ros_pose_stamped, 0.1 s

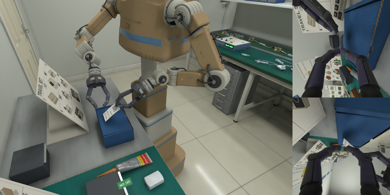R 407 117 983, 29 67 -68, -95 29 -11, 24, tips 0 -21 146, 0 20 147. L 346 189 987, 86 -26 -44, -42 13 -90, 0, tips 0 4 145, 0 -8 146. Base. Camera 663 783 1480, -52 -64 -56, -77 64 -1
right_pose: {position: {x: 0.4074, y: 0.1171, z: 0.9831}, orientation: {x: -0.562, y: 0.725, z: 0.194, w: 0.348}}
right_gripper: {position: 0.0241}
right_thumb: {thumb_x: 0.0000, thumb_y: -0.0208, thumb_z: 0.1460}
right_index: {index_x: 0.0000, index_y: 0.0199, index_z: 0.1466}
left_pose: {position: {x: 0.3465, y: 0.1893, z: 0.9872}, orientation: {x: -0.505, y: 0.681, z: -0.426, w: 0.314}}
left_gripper: {position: 0.0000}
left_thumb: {thumb_x: 0.0000, thumb_y: 0.0043, thumb_z: 0.1449}
left_index: {index_x: 0.0000, index_y: -0.0081, index_z: 0.1459}
base: {forward: 0.0000, left: 0.0000, turn_left: 0.000}

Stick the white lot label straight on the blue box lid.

right_pose: {position: {x: 0.4076, y: 0.1168, z: 0.9834}, orientation: {x: -0.562, y: 0.725, z: 0.194, w: 0.348}}
right_thumb: {thumb_x: 0.0000, thumb_y: -0.0209, thumb_z: 0.1467}
right_index: {index_x: 0.0000, index_y: 0.0202, index_z: 0.1469}
left_pose: {position: {x: 0.3468, y: 0.1883, z: 0.9857}, orientation: {x: -0.505, y: 0.681, z: -0.426, w: 0.314}}
left_thumb: {thumb_x: 0.0000, thumb_y: -0.0024, thumb_z: 0.1417}
left_index: {index_x: 0.0000, index_y: 0.0036, index_z: 0.1406}
